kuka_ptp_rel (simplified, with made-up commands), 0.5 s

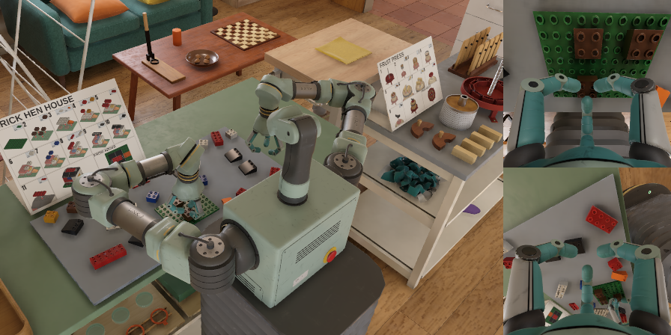R joints 95 64 -86 122 -124 118 72, 400 -315 954, 0 0 -100, -59 81 0, 32, tips 0 -24 133, 21 12 133, -20 12 132. L joints 87 16 -92 114 -131 108 4, 401 9 877, 4 0 -100, 50 -87 2, 23, tips 0 19 131, 16 -9 132, -17 -10 131. Torso joints 318. Base. Camera -451 627 1965, 53 -55 -65, -69 -73 6

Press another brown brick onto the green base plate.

R: PTP_REL {A1 0.05, A2 0.04, A3 0.04, A4 0.18, A5 0.01, A6 0.05, A7 0.11}
L: PTP_REL {A1 1.26, A2 0.03, A3 0.77, A4 0.36, A5 1.14, A6 0.76, A7 -0.16}
L: GRIP(7.9)
